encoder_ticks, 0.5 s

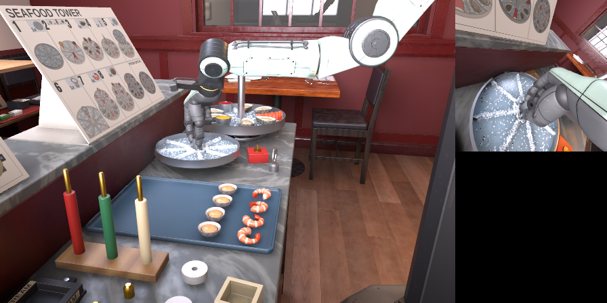R joints 34 29 61 -35 -77 72, 553 -441 73, 0 1 -100, -21 -98 -1, 18, tips 19 37 148, 31 72 150, 8 75 150, -13 52 67. Torso joints 782. Base. Camera 959 430 404, -47 -81 -36, -86 50 0
2429,2382,2740,1653,1168,2870,18,19,37,148,31,72,150,8,75,150,-13,52,67,782,0,0,2048

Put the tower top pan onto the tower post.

2456,2386,2998,1671,969,2699,1,22,60,140,29,60,146,7,64,145,-13,52,67,783,0,0,2048
